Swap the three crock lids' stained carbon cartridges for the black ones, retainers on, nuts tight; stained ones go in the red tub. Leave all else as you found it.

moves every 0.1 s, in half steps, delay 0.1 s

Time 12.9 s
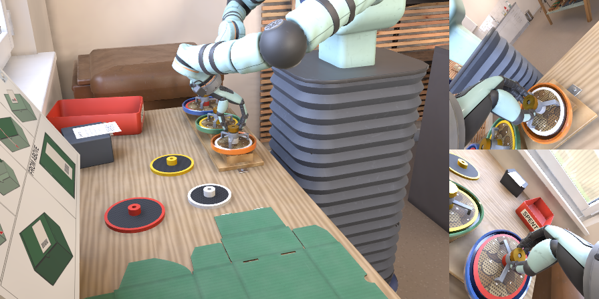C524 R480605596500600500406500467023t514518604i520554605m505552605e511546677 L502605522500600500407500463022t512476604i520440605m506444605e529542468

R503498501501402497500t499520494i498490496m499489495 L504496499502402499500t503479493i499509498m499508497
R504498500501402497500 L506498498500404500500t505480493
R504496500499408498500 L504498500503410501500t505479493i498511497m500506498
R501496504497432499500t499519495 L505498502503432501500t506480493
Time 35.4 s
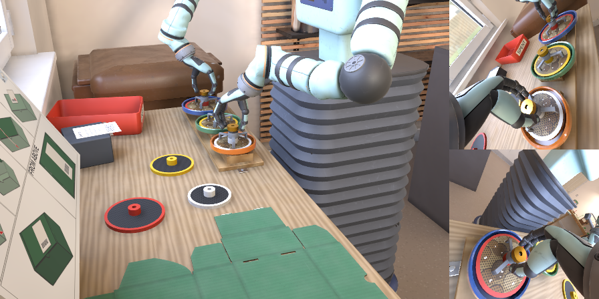C524 R480604596499600500585501447038t513514604i520564605m505564605e484520658 L503604522500600499587500450038t513486604i520436605m506436605e563553450

R503498501500596500500e534480551 L502496499502596499500
R503498501500596500500 L499496498502596499500
R503498501500592500500 L497494497500590500500
R504498499498572501500e500460504 L497494499500570500500
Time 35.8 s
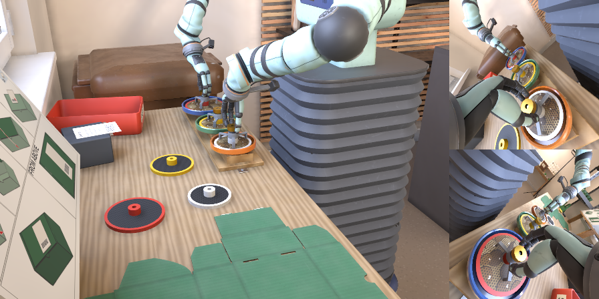C524 R480604596500600502527502404037t513514604i520564606m505564605e491515669 L502604522500600499532499405037t513485605i520436605m506436605e549532445

R506496498496550501500e497474499 L501496502502552499500
R507494495497540499500 L503496501502544499500
R506496498500540500500 L504496500500542500500
R504500500501552502500 L503498501500554500500
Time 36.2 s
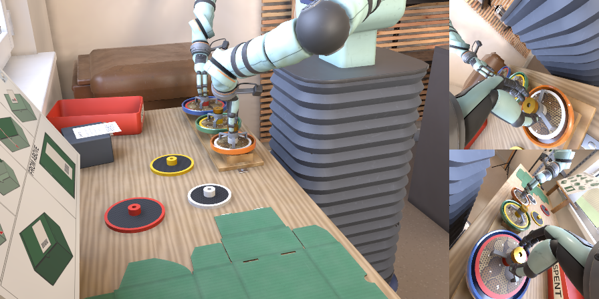C524 R481604595501600500488500401037t513514604i520564606m505564605e493511672 L502604522500600500491500400037t513485605i520436605m506436605e542530449

R501498502501574502500 L501498502500574500500
R498498501501590502500 L503498501498588501500
R498496501499598503500 L502498499498594501500
R498496501499598503500 L501498497498596501500
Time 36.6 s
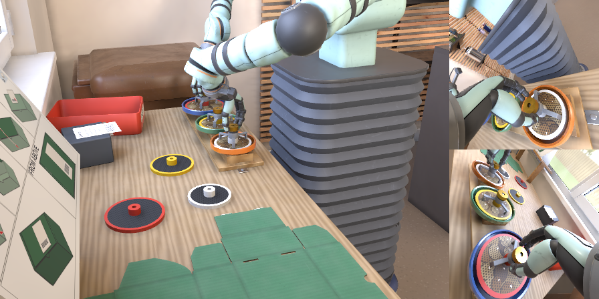C524 R481604596501600501435501424037t513514604i520564606m505564605e505528680 L502604522499600501437500422037t513485605i520436605m506436605e534532457

R499496498499598503500 L502498499498596501500
R501498497501592502500t500504501i500495500m500496501 L502498499498590501500t500495500i500504501m500506500e452488561
R504498499503582501500 L502498499498582501500
R506498498503566501500t500505500i500494500m500495500e521580447 L502496499498566501500t500495500i500504501m500506500
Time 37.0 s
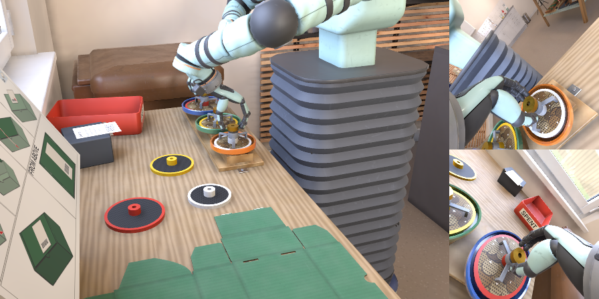C524 R480604596501600499402500478036t513514604i520563606m505563605e512548675 L502604522500600501403500474035t513485605i520437605m506437606e523531470

R504498499503542501500t500505500i500494500m500494500 L502496499498542501500t500495500i500506500m500506500
R503498497503522501500t500500499i500494500m500494500 L502498499498520501500t500495500m500503500
R503498497i500494500m500495500 Lt500495499i500502499m500500499
Ri500499500m500494500 L499498498500502500500i499504499m499503499
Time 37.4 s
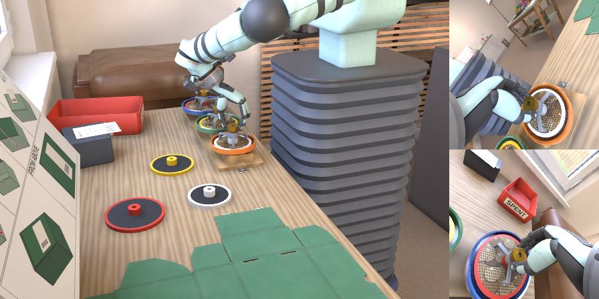C524 R481604596500600500401500515026t512517605i520556606m505556606e516560667 L502604522500600500400500510024t513479605i520441606m506443606e519530476

Rt501509499i500496498m500496498 Lt501489497i499509498m499507498
Rt502518497i499492498m500494497 L501498497t501482494i498514497m499512496
R504498499500490500500t502521495i499491497m500493496 L503498497499488503500t502480493i498515496m500512495
R504496499500470500500t501516496i499492498m500494497 L501498497501468502500t502480493
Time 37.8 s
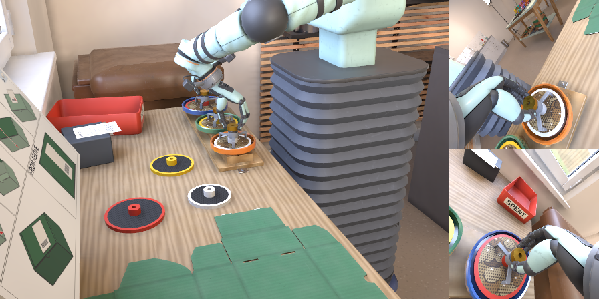C524 R480604596500600500401500514023t513518604i520555605m505554605e516561667 L502604522500600500401500511022t513477604i520441606m505444605e519530476

R501496497500444500500m500493497 L501498497500444500500m500510496
R501498497500418500500t501516496i498491497m499492497 L501498497500418500500
R502496499500402500500t501518495i498490497m499491497e468386552 L501498497500402500500
R502496499500398500500t501521494i498489496m499491496 L504498499502398499500
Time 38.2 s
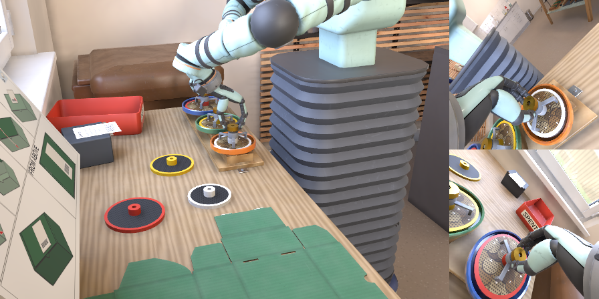C524 R481604596500600500404500474022t513519604i520555605m505554605e511547675 L502604522500600500405500470021t512477604i520442606m505445605e523531469

R502498499499398498500 L504496499503396501500
R504498500501396497500m500491496 L504496499500394500500e560496437
R503496501499408498500 L502496499502408499500
R501496502497434499500 L503496501503434501500t505478493i498512497m500508497
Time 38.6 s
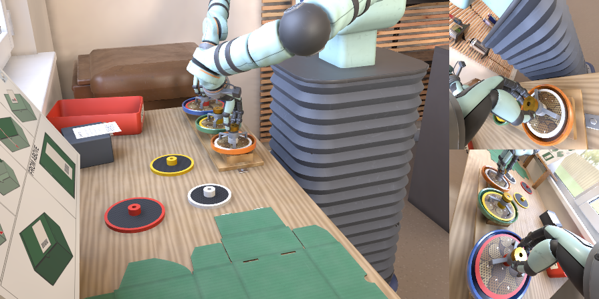C524 R481604595500600501451501413022t512520604i520554605m504554605e504525680 L502604522500600499454499411021t511478604i520443605m505446605e535532455

R501496502498454501500 L503496501503450501500
R501496502500458500500 L503496503502456499500
R499498503502460499500e451446448 L503498503500458500500
R497498503503452501500 L504498500500450500500
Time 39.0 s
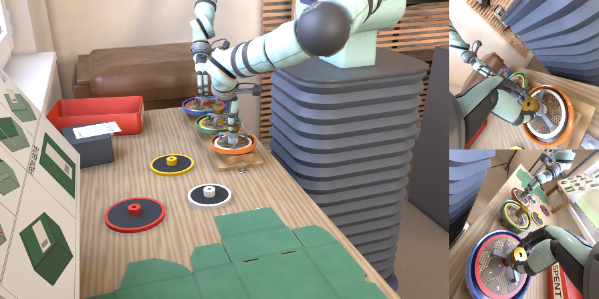C524 R481604596500600500495500400022t513520604i520555605m505554605e493512672 L502604522500600500499500400021t511478604i520444606m505447605e542530449

R499498503501432502500 L505498502500430500500
R503496501499414498500 L507498506502416499500e549532482
R503496501499404498500 L505498507502408499500e571580491
R502498499499398498500 L504498505502400499500t508478493i498510497
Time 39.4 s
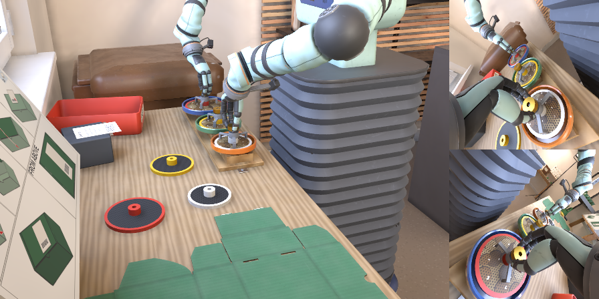C524 R481604596499600501548501412022t514521604i521556605m505555605e490514668 L502604522500600499551499414021t509479604i520444605m505446605e549531445

R501496502500396500500e461520436 L502498506501396502500
R501496502500398500500 L502498506501394502500
R501498502502398499500e463508424 L502498506501394502500t510477492m500507497
R501496502502396499500t499519494i498486496 L500498506501396502500
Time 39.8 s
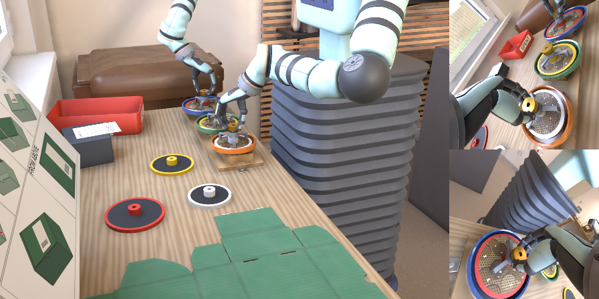C524 R481604595500600499596500471022t514521604i521556605m505555605e483519656 L502604521501600500597499475021t509479604i520444605m505446605e562552450

R499496503501396502500 L500498506501396502500
R499498503501402502500 L500498506499400503500
R498498501503420501500 L501500508498420501500
R498496501503442501500e490498461 L500500506498444501500
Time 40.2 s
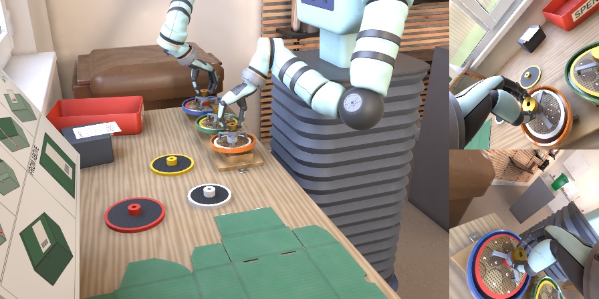C524 R481604596500600499590500544021t511521604i521555605m505555605e478520642 L503603521500600501588500548021t510478604i520444606m505446605e569575473

R500494500500470500500 L500498506498470501500
R500494500 L498496507500490500500
R500492500 L498492505
R500488500 L500490504t509478493i498512496
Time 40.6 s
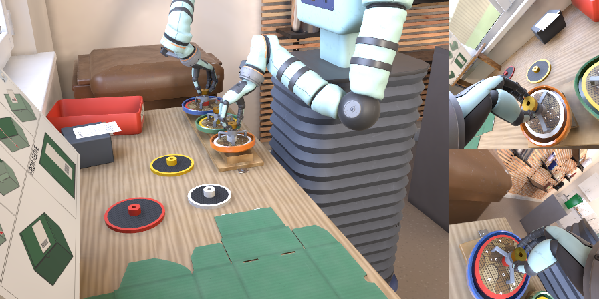C524 R481603596500600500580500560021t510521604i521555605m505555605e476519638 L502603522500600500577500564021t511478604i520443606m505446605e573582488

hold
Rt504519494i497488496
hold
Lt503479493i499514496m500506498
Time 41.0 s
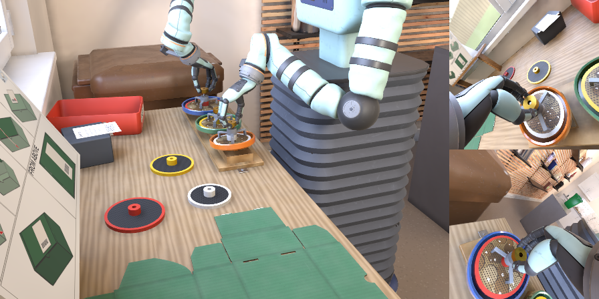C524 R481602596500600500580500560021t510521604i521555605m505555605e476519638 L502602522500600500577500564021t516477604i519442606m505447604e573582489

R500494500 L500494500
R500486500500504500500 L500480500500504500500e492500496
R501476502500512500500 L500468500500512500500t501479493
R501468502501524502500 L501462491500522500500
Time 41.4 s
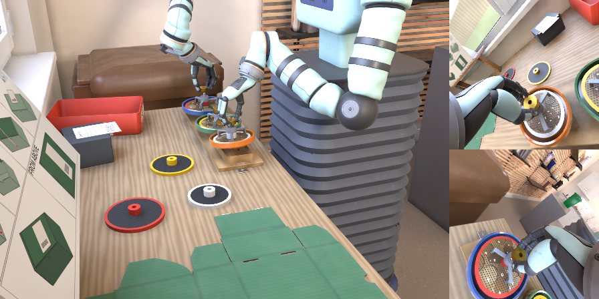C524 R481600596500600500581500558022t511520604i521555605m505555605e476518638 L502600522500600500579500562020t517477604i520442606m505447604e572582488

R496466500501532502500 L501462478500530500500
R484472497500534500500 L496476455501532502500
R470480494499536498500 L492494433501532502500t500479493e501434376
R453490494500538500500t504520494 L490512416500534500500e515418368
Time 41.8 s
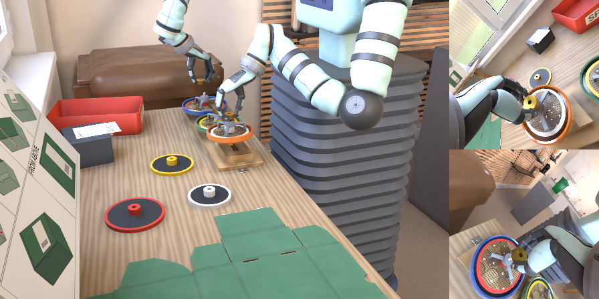C524 R477594596500600500593500537022t511520604i521555605m505555605e477514642 L501594515499600500590500543020t516477604i520442606m505447605e571577476

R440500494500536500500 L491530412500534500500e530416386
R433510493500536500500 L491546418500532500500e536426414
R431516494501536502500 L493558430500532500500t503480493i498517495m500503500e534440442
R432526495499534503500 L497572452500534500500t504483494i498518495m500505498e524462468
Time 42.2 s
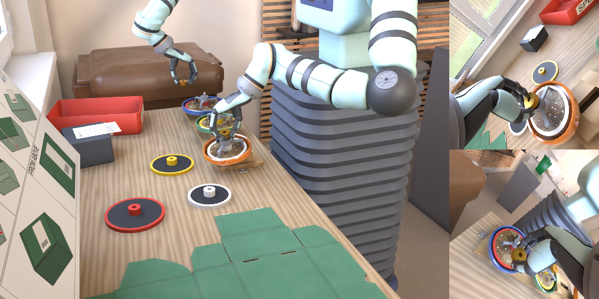C524 R463596594500600500600500509022t513520604i521555605m505554605e476515640 L498602497500600500598500518010t511470602i520443605m505452603e576560452

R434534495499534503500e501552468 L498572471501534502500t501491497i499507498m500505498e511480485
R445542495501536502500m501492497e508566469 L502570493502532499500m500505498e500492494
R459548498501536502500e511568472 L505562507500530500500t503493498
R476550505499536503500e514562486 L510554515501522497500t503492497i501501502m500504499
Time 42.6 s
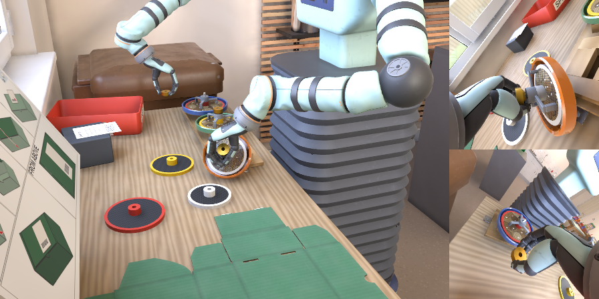C524 R450604592500600501598500481022t513520604i521555605m505554605e477526633 L497615489498600500600502493000t511463600i518459599m505455602e579553446

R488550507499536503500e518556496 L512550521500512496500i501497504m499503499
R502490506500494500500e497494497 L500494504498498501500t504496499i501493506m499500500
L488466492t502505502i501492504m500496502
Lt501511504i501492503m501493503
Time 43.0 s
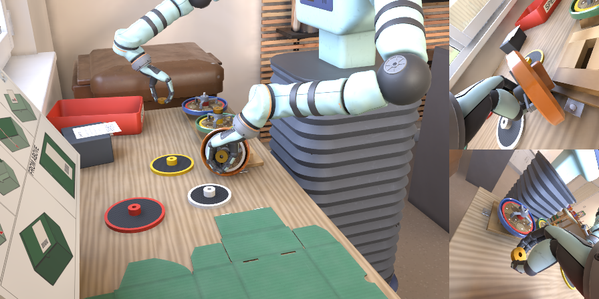C524 R448608593500600500596500473022t513520604i521555605m506554605e479533632 L496617489498600499599502488000t512462601i519456603m505455603e578552445

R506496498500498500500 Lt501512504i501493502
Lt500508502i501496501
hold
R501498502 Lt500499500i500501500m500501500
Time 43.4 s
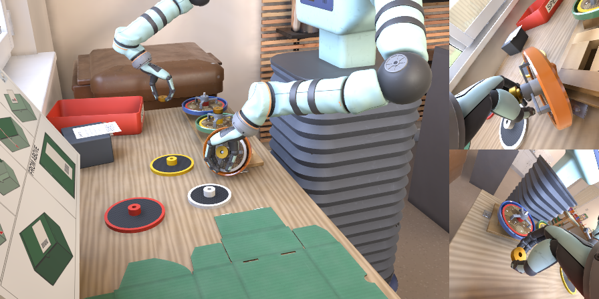C524 R448607592501600500597500474022t513520604i521555605m506554605e478532632 L496617489498600499599502488012t513473604i520448605m506449605e578551445

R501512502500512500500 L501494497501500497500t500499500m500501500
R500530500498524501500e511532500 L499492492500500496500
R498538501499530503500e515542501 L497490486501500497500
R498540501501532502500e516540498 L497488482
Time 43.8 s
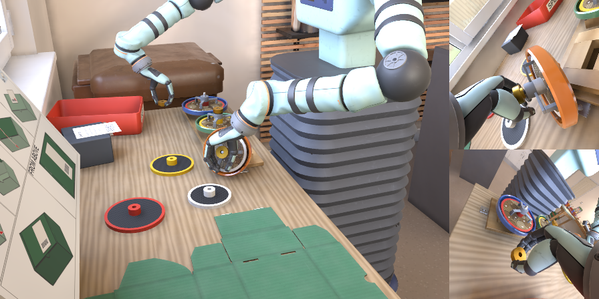C524 R448612592500600500593500462022t513520604i521555605m506554605e479535632 L496616487500600500599500488010t513472604i520449605m506450605e577550444

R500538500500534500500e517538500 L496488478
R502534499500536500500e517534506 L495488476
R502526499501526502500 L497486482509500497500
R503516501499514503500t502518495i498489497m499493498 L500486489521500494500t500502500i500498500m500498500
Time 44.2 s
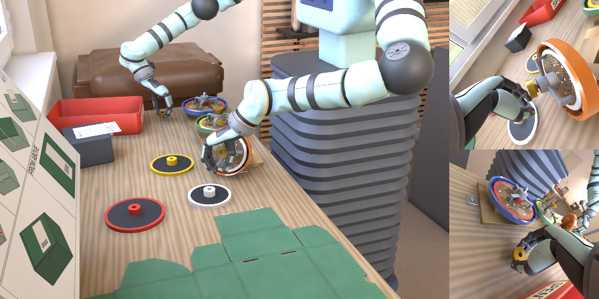C524 R447621592501600500580500440022t513520604i521555605m506554605e483543633 L495614482500600502599500488010t513472604i520449605m506450605e577546442

R503508501498506501500t501508498i499496499m500497499 L500488494527500492500t500507500i500492500m500492500
R503502501t500499500i500501500m501500500 L500486494531500493500t500513500i500487500m500487500
Rm501501500 L501486491533500492500t500516500i500484500m500484500
R503498501t500498500i500502500m500502500 L501486491533498492500
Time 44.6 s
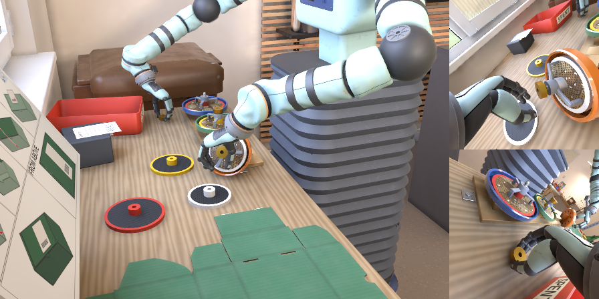C524 R447623592500600500577500437025t513519604i521556606m506556605e484545633 L494612481506597523599497487028t513481605i520440605m506440605e576539439

Rt500498500i500502500m500502500 L500486494535498491500
Rt500496500i500505500m500505500 L499488496534498489500
R503496501t500495500i499507500m500507500 L499488498533500490500
Rt500497500m499506500 L503488501533500492500
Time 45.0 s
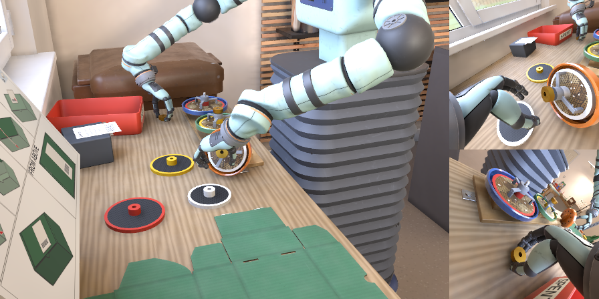C524 R447623592500600500578500437031t513516604i521560606m506559605e484545633 L494609480513587547599492488046t512490604i520431605m506432605e573534437

R503498501t500499500i499503500 L503490503535500491500
R503500501t500501500 L503492503535500491500
R503502501 L503492503533498492500
R503504501 L502492506533498492500
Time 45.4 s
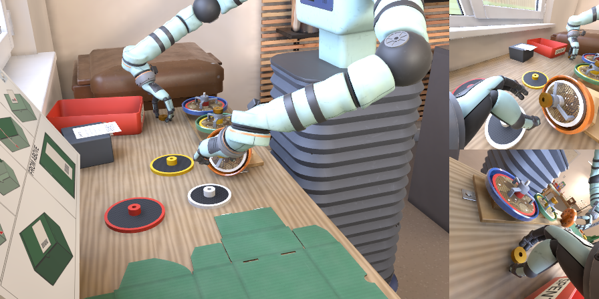C524 R447624592500600500577500437037t513514604i520564606m505564605e484545632 L494607481518571568598490485046t512490604i520431605m506431605e575542440

L502492506535500491500e494542524
L500492506533500492500e493546528
Rm500501500 L503496507529498491500e493540526
L503496507525498493500e494534524
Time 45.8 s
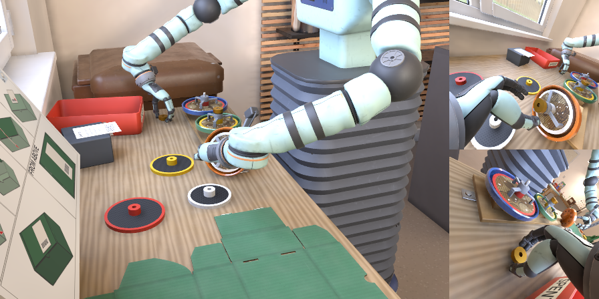C524 R447624592500600500577500437037t513514604i520564605m505564605e484545632 L495605482521553582598488483046t512490604i520431605m506431605e574550445

L501496504516500496500e494522517
hold
hold
L501498502
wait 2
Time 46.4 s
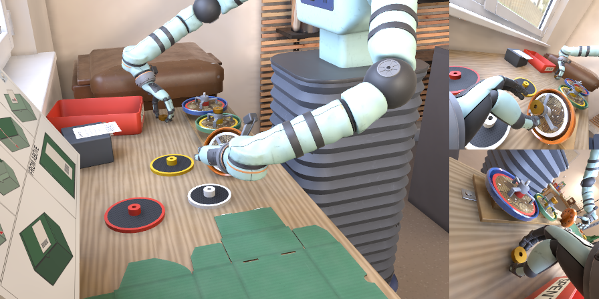C524 R447624592500600500577500437037t513514604i520564605m505564605e484545631 L495605483522541588597487482046t512490604i520431605m506431605e573555448

Ri500500499
L501496504
hold
Rt500501501 L501498502
Ri500500501
hold
L501496502498496490500
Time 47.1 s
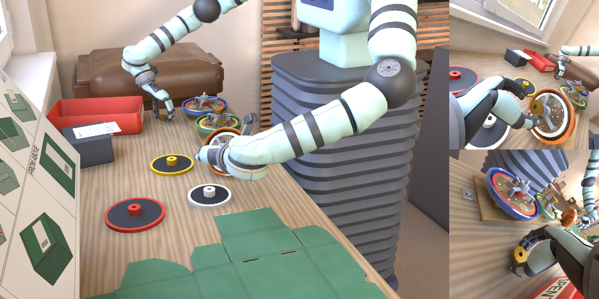C524 R447624592500600500577500437037t513515605i520564605m505564605e484545632 L495605483522541588597487482046t512490604i520431605m506431605e573555448

L501496502492486467500e506486487
L499496503486474445500
L499498503482466428500
Rt500500499 L501496502480464422500
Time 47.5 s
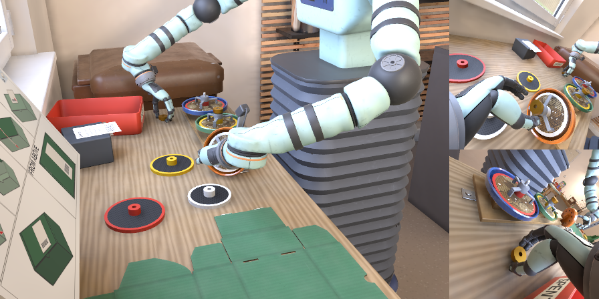C524 R447624592500600500577500437037t513515605i520564605m505564605e484545632 L495605483523541588593463493046t512490604i520431605m506431605e574551445

L500496500481468432500
L500498504486476445500
Rt499500500 L499504513492484462500
L499508522496492478500
